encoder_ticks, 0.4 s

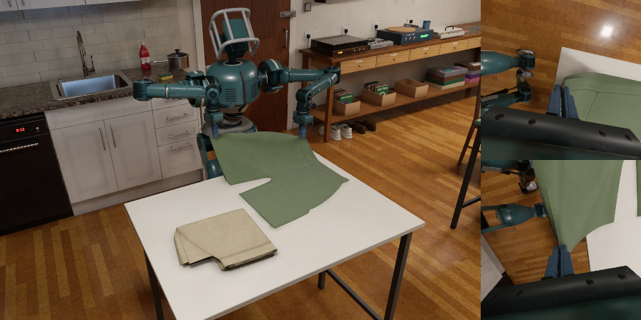R joints 125 65 -114 141 -74 84 -18, 284 -223 973, -1 0 -100, 100 1 -1, 2. L joints 94 57 -97 124 88 -85 -22, 372 209 905, 1 1 -100, 100 0 1, 4. Torso joints 353. Base. Camera 1829 -826 1722, -80 38 -47, 44 90 -3
3471,2784,748,3653,1201,3007,1840,2,3114,2691,940,3462,3053,1077,1795,4,353,0,0,2048

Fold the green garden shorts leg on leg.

3514,2781,783,3635,1273,3048,1829,0,3144,2704,947,3492,3085,1057,1810,0,354,0,0,2048
